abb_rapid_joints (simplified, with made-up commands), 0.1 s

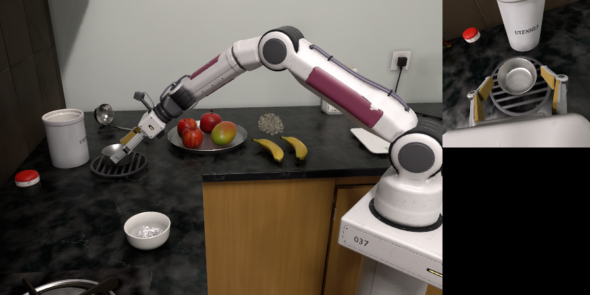R joints 78 55 70 -111 -23 -87, 292 -787 60, 50 -58 -64, -75 -66 0, 118. Camera 942 208 582, -69 -60 -41, -66 75 0
MoveAbsJ [78.0,54.9,70.2,-110.8,-23.4,-87.2], v10, fine, tool0;
g_MoveTo 118.1;

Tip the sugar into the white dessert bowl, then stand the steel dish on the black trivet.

MoveAbsJ [79.3,47.9,76.3,-113.7,-24.8,-85.0], v300, fine, tool0;
g_MoveTo 135.0;
